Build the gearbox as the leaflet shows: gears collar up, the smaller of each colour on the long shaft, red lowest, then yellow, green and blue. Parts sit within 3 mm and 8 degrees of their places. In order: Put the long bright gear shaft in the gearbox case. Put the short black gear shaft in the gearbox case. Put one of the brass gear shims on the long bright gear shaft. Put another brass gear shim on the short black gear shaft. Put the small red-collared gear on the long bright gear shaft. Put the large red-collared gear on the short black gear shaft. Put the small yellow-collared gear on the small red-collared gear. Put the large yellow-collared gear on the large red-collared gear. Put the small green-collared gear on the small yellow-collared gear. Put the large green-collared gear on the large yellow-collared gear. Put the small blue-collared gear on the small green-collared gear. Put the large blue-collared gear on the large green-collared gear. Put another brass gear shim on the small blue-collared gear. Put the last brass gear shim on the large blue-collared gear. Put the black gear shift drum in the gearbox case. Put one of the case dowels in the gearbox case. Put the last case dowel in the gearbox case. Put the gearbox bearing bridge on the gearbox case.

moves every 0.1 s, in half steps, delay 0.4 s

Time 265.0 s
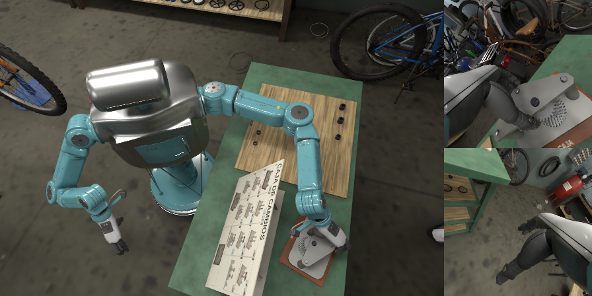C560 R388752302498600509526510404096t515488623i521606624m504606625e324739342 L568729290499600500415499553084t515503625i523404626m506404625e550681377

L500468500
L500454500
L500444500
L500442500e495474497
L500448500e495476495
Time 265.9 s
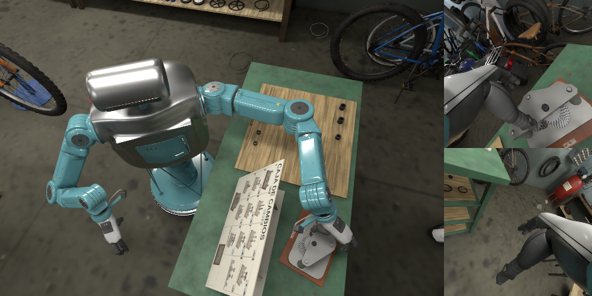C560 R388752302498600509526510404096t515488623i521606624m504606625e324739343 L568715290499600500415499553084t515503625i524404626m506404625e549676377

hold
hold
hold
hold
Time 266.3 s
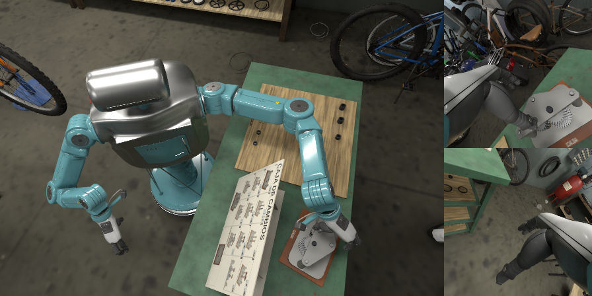C560 R388752302498600509526510404096t515488623i521606624m504606625e324739342 L568710290499600500415499553084t515503625i524404626m506404625e548673376

hold
hold
hold
hold
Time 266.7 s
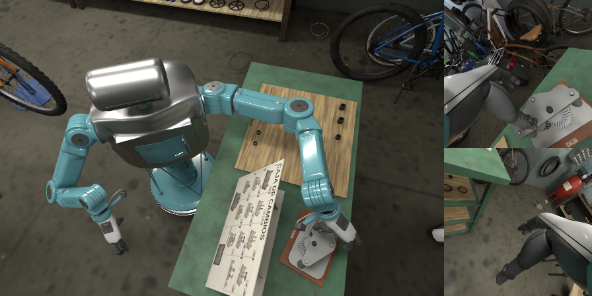C560 R388752302498600509526510404096t515488623i521606624m504606625e324739343 L568710290499600500415499553084t515503625i524404626m506404625e548673376

hold
hold
hold
hold
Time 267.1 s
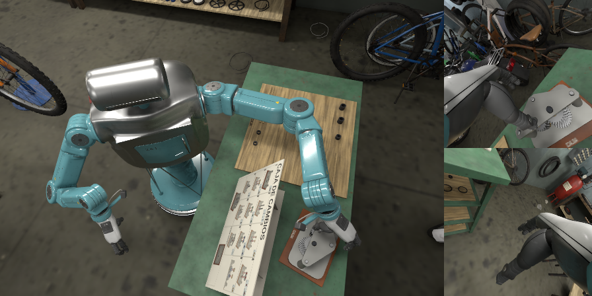C560 R388752302498600509526510404096t515488623i521606624m504606625e324739343 L568710290499600500415499553084t515503625i524404626m506404625e548673376

hold
hold
hold
hold
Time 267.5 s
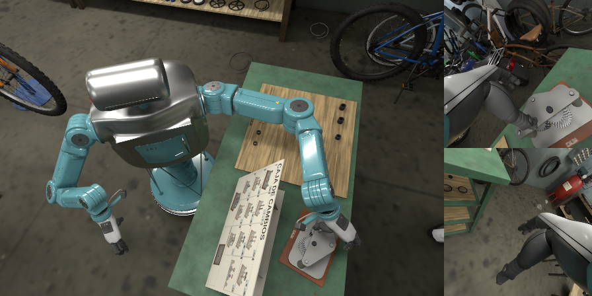C560 R388752302498600509526510404096t515488623i521606624m504606625e324739343 L568710290499600500415499553084t515503625i524404626m506404625e548673376

done
